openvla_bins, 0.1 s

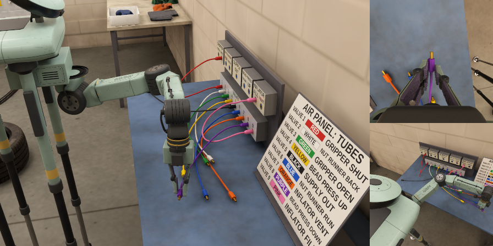R -13 194 1127, 3 92 39, -99 -1 10, 14. Base. Camera 800, -4 -87 -49

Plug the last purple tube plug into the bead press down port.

126 107 126 128 120 124 0 128 128 128
